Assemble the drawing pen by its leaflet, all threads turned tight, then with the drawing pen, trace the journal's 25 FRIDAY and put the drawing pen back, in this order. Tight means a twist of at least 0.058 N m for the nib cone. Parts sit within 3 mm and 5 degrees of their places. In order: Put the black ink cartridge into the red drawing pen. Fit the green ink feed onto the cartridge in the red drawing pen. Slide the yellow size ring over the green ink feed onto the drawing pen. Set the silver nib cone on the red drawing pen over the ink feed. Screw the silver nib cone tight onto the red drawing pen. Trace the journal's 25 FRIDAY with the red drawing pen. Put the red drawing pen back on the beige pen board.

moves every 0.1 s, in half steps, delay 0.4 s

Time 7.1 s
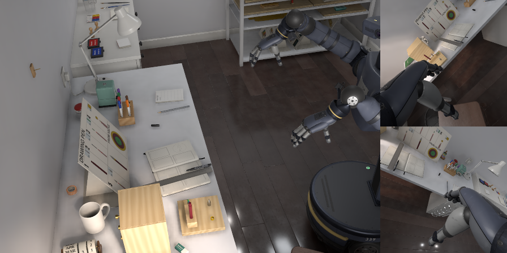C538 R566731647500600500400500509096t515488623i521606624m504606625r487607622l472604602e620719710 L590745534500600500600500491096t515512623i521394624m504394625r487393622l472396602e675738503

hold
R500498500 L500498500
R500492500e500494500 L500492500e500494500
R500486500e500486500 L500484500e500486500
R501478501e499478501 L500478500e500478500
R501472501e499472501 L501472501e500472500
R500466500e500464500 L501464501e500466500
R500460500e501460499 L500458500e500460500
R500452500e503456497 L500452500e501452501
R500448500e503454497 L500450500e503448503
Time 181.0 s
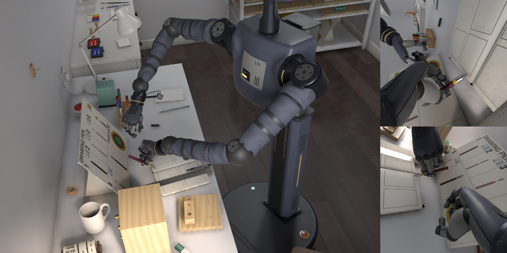C538 R420796617496599490465490407012t517527607i517566608m506543574r490540566l479539559e466708699 L430800577435576491514500401007t515463624i523442626m505442624r490458557l479462555e524737514

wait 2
L503498500
L503494500
L499494501
L493498504
L492502503
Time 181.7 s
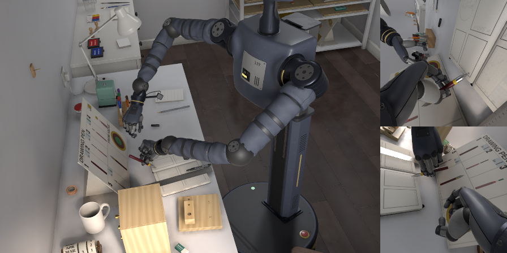C538 R420796617496599490465490407012t517527607i517566608m506543574r490540566l479539559e466708699 L430800577435576491514500401007t515463624i523442626m505442624r490458557l479462555e524737514

L493504499
hold
L500502497
L501500499
hold
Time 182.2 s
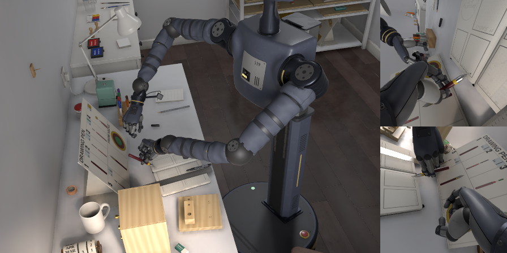C538 R420796617496599490465490407012t517527607i517566608m506543574r490540566l479539559e466707699 L429799578435576491514500401007t515463624i523442626m505442624r490458557l479462555e524736515

L503500500
L503500500
hold
hold
L501500501
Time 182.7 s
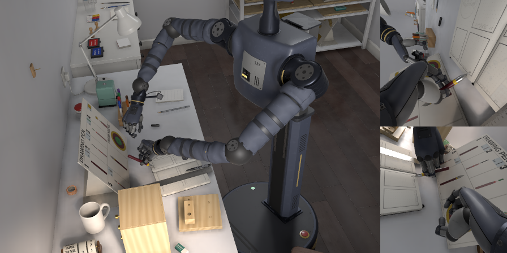C538 R420796617496599490465490407012t517527607i517566608m506543574r490540566l479539559e466707699 L429800577435575491514500401007t515463624i523442626m505442624r490458557l479462555e524736515

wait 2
L500500503
hold
L501500501
hold
L503500500
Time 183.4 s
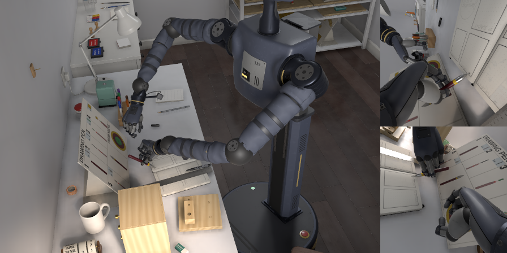C538 R420796617496599490465490407012t517527607i517566608m506543574r490540566l479539559e466707699 L430800578435576491514500401007t515463624i523442626m505442624r490458557l479462555e524737515

hold
L501498499
L503498497
hold
hold
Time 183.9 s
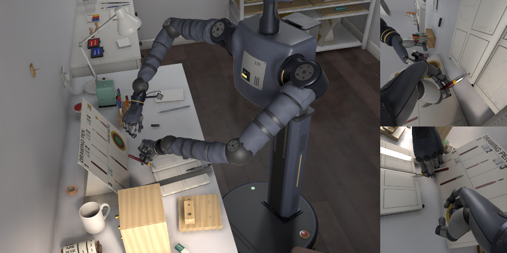C538 R420796617496599490465490407012t517527607i517566608m506543574r490540566l479539559e466708699 L430800578435576491514500401007t515463624i523442626m505442624r490458557l479462555e524737515

hold
L503498500
L504496501
L500496503
L496496507
L493498510
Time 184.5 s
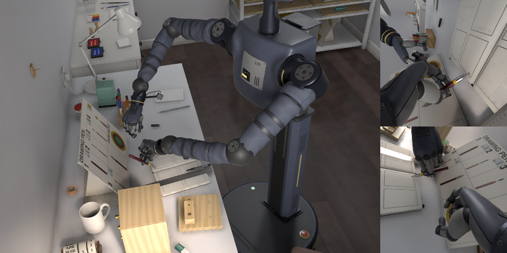C538 R420796617496599490465490407012t517527607i517566608m506543574r490540566l479539559e466708699 L430800578435575491514500401007t515463624i523442626m505442624r490458557l479462555e524737515

L493500510
L493500510
L494498509
L497498506
L499500501
